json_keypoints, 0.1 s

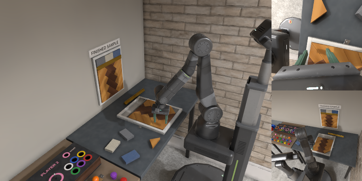R 341 116 75, 0 -1 -100, 96 29 0, 64. Base. Camera -152 1126 946, 49 -72 -49, -84 -54 -5
{"arm": {"points": [341.0, 117.7, 194.9, 300.9, 104.4, 75.0, 381.1, 128.6, 74.7]}, "base": [0.0, 0.0, 0.000]}

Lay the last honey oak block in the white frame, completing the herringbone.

{"arm": {"points": [334.5, 173.9, 192.7, 293.2, 166.9, 72.7, 375.8, 180.8, 72.7]}}
